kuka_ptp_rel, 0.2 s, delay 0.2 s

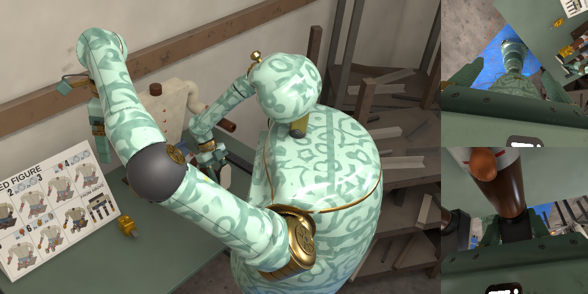R joints 67 72 -112 87 133 -80 -120, 240 -432 122, -44 29 -85, -56 -83 0, 49. L joints 138 18 -103 78 -93 128 -167, 403 83 656, 0 0 -100, 0 -100 0, 110. Torso joints 532. Base. Camera 67 846 1268, 11 -78 -61, -99 -16 2

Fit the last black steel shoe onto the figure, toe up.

R: PTP_REL {A1 -0.05, A2 -0.25, A3 0.09, A4 -0.51, A5 0.27, A6 -0.22, A7 -0.18}
R: GRIP(40.2)
L: PTP_REL {A1 -0.07, A2 -0.17, A3 -0.08, A4 -0.27, A5 -0.03, A6 0.03, A7 -0.15}
